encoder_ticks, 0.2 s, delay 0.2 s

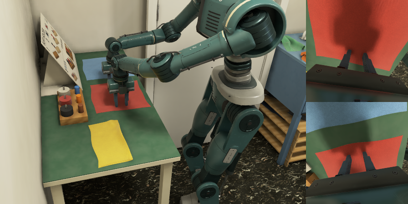R joints 26 30 -32 78 38 -88 -80, 471 -280 793, 0 0 -100, -98 -18 0, 35. L joints 56 -13 -90 44 -119 72 -17, 444 -105 793, 0 -1 -100, -98 -18 0, 35. Torso joints 489. Base. Camera 475 1065 1583, -12 -82 -55, -99 12 4
2348,2385,1682,2932,2477,1042,1140,35,2691,1897,1020,2553,696,2871,1850,35,489,0,0,2048

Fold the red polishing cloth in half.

2347,2383,1680,2925,2478,1043,1138,29,2686,1892,1020,2541,700,2868,1843,29,489,0,0,2048
